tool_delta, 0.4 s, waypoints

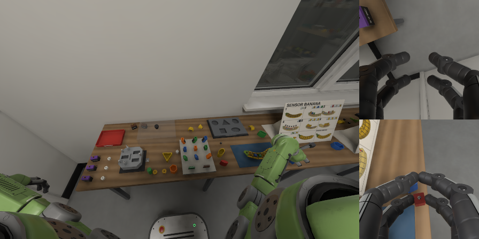R 672 634 307, 77 64 5, 6 0 -100, 0, tips 18 -7 146, 18 6 146, -18 14 147, -18 -14 147. L -621 605 120, 0 100 0, -28 0 -96, 24, tips 18 20 147, 18 -20 147, -18 -20 146, -18 20 147. Base. Camera 746, 0 73 69, 100 0 0

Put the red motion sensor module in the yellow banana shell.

R500500500501500500501t500502499i500497498m500494498r500507498 L501499499500500500501t500500500i500500500m500500500r500500500 B499512501
